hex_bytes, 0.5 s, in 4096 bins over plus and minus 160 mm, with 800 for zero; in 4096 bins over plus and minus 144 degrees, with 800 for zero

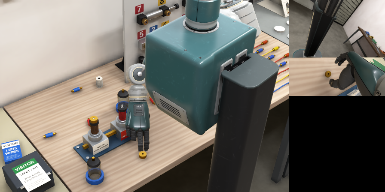R 2 1059 1070, 1 100 -1, 1 -1 -100, 55, tips 15 11 124, 24 81 126, 6 82 125, -10 41 66, -22 39 59. Base. Camera 1136, 0 63 78, 100 -1 0

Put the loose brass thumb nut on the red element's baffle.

7FD8008FE8057FC84E6D8800800800800800800800800800800800800800800800800800800
